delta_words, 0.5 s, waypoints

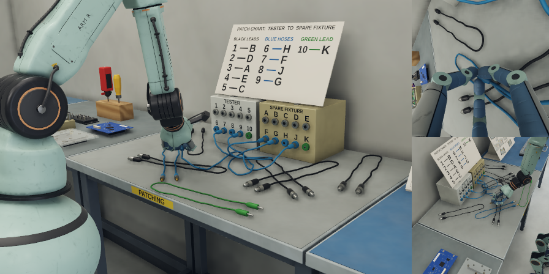R -86 361 1256, 8 65 76, -15 76 -63, 6, tips 0 -13 147, 10 -1 142, -10 4 143. Base. Camera 415, -1 26 97, 100 4 0

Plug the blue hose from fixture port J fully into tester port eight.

R right 55 up 13 near 100 tipaway 10 ccw 31 tipright 3 close 6t500500499i487500493m511497495 B500500500
